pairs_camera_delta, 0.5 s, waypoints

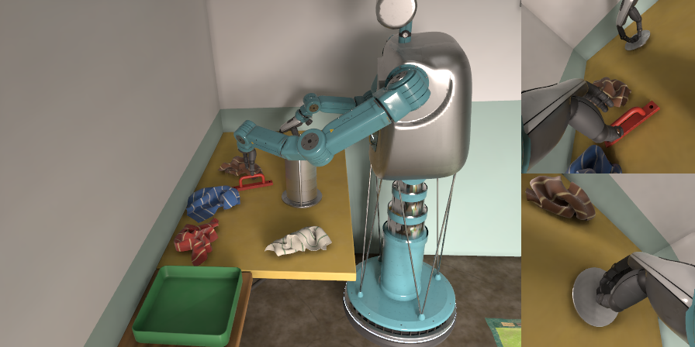R 128 -126 1936, 8 87 49, -96 -6 26, 16, tips 15 30 124, 24 61 125, 6 62 125. L -38 -18 1653, 8 87 48, 20 46 -87, 42, tips 15 -19 124, 24 -75 125, 6 -75 125. Base. Camera 865, -8 -87 -48

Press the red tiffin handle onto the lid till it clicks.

R: position x=+0 y=+0 z=+0 grip=-15 thumb thumb_x=+1 thumb_y=+17 thumb_z=-5 index index_x=-1 index_y=-9 index_z=-3 middle middle_x=-1 middle_y=-8 middle_z=-3 | L: position x=+3 y=+24 z=+14 grip=+1 thumb thumb_x=+0 thumb_y=+0 thumb_z=+0 index index_x=+1 index_y=+0 index_z=+1 middle middle_x=+0 middle_y=+0 middle_z=+0 | base forward=+0 left=+0 turn_left=+0.0
